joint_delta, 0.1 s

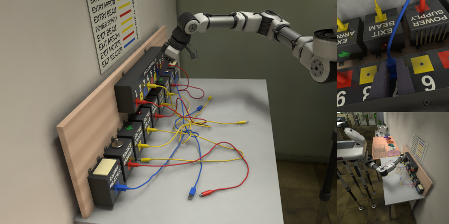R joints 63 101 -80 101 82 -73 42, 843 -95 208, 53 0 -85, 0 100 0, 13. Torso joints 637. Base. Camera 516 1052 643, 24 -85 -47, -97 -23 -8

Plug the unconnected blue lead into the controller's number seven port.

R502498500505492506504515
